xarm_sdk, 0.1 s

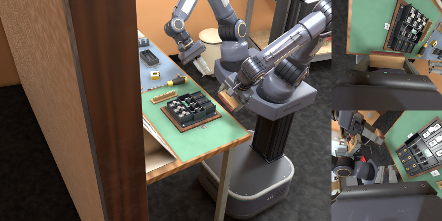R 378 22 1044, -33 61 -72, 72 -34 -61, 11. L 369 183 991, 5 -42 -91, 20 -88 42, 89. Base. Camera 1171 1066 1915, -38 -66 -64, -87 50 0
right.set_servo_cartesian([378.1, 22.2, 1043.7, -139.9, -19.2, 49.3])
right.set_gripper_position(86)
left.set_servo_cartesian([369.4, 183.0, 991.5, 155.0, 2.5, 11.8])
left.set_gripper_position(690)
base.move(0.0, 0.0, 0.0)

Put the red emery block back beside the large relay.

right.set_servo_cartesian([382.5, 30.5, 1037.1, -147.7, -18.1, 56.9])
right.set_gripper_position(0)
left.set_servo_cartesian([371.3, 198.6, 971.5, 164.1, 2.0, 13.1])
left.set_gripper_position(613)
base.move(0.1, 0.2, 0.0)
